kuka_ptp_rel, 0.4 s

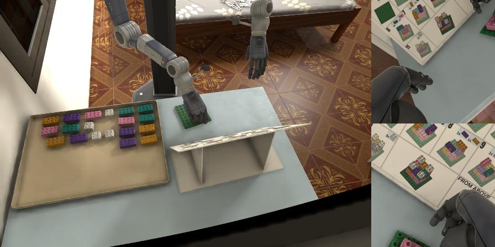R joints -37 33 -10 56 -6 -43 33, 517 194 44, 5 24 -97, 93 36 13, 21, tips 15 21 124, 15 72 125, 6 43 74, -10 40 66, -21 39 59. L joints 106 101 -136 117 35 -11 51, 302 411 132, 0 0 -100, -100 0 0, 96, tips 15 12 123, 21 -106 124, 4 -106 125, -12 -107 122, -28 -104 102. Torso joints 610. Base. Camera 1063 81 836, -55 4 -84, 2 100 4

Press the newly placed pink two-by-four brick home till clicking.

R: PTP_REL {A1 -0.31, A2 -0.19, A3 -0.06, A4 6.27, A5 -1.41, A6 -7.70, A7 0.19}
R: GRIP(22.0)
R: SET_thumb({thumb_x -0.3, thumb_y -1.4, thumb_z 0.0})
L: PTP_REL {A1 0.48, A2 -0.17, A3 0.12, A4 0.34, A5 -0.33, A6 -0.23, A7 -0.12}
SET_base({forward 0.1, left 0.3, turn_left 0.02})
